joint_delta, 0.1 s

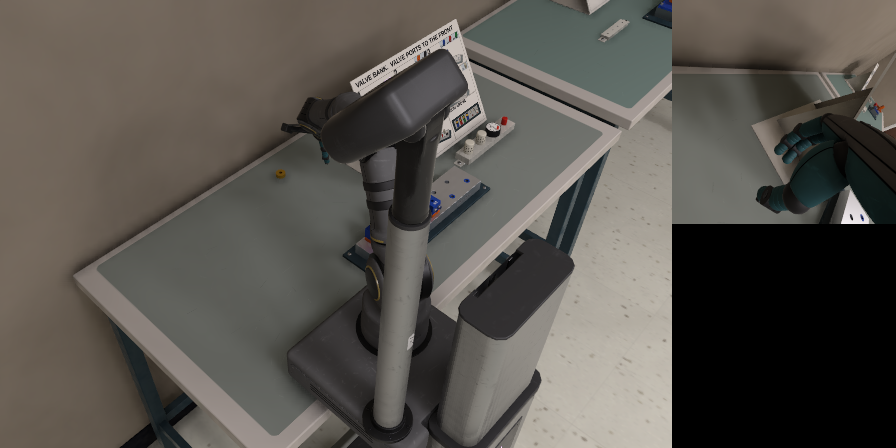R joints 26 25 3 100 -48 38 81, 486 -261 129, 0 0 -100, 34 -94 0, 36, tips 12 15 104, 20 64 105, 6 64 105. Torso joints 585. Base. Camera -400 639 1173, 49 -50 -71, -72 -69 0

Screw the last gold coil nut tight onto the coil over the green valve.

R548615596391494403306501t500499500i500499499m500500500
